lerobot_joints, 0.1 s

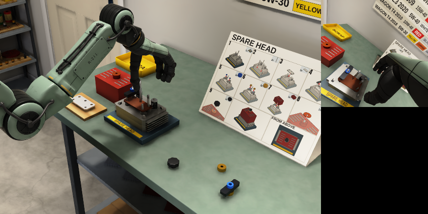R joints -8 28 95 0 -86 0, 726 109 193, 0 -1 -100, 99 14 0, 78, tips 20 7 149, 27 105 150, 5 105 149, -16 105 146. Torso joints 752. Base. Camera 111 -810 785, 49 69 -53, 81 -58 0
{"j1.pos": -8.1, "j2.pos": 28.3, "j3.pos": 95.1, "j4.pos": -0.4, "j5.pos": -86.4, "j6.pos": 0.1, "grip.pos": 68, "thumb_x.pos": 19.7, "thumb_y.pos": 7.4, "thumb_z.pos": 148.8, "index_x.pos": 27.1, "index_y.pos": 105.1, "index_z.pos": 150.1, "middle_x.pos": 5.0, "middle_y.pos": 104.6, "middle_z.pos": 149.4, "ring_x.pos": -16.2, "ring_y.pos": 105.2, "ring_z.pos": 145.5, "t1.pos": 752.1, "forward.pos": 0.0, "left.pos": 0.0, "turn_left.pos": 0.0}

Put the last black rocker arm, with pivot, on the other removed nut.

{"j1.pos": -13.2, "j2.pos": 29.9, "j3.pos": 94.0, "j4.pos": -3.2, "j5.pos": -87.0, "j6.pos": 4.3, "grip.pos": 68, "thumb_x.pos": 19.7, "thumb_y.pos": 8.2, "thumb_z.pos": 148.8, "index_x.pos": 27.1, "index_y.pos": 104.9, "index_z.pos": 150.1, "middle_x.pos": 5.1, "middle_y.pos": 104.8, "middle_z.pos": 149.4, "ring_x.pos": -16.2, "ring_y.pos": 104.6, "ring_z.pos": 145.5, "t1.pos": 752.0, "forward.pos": 0.0, "left.pos": 0.0, "turn_left.pos": 0.0}
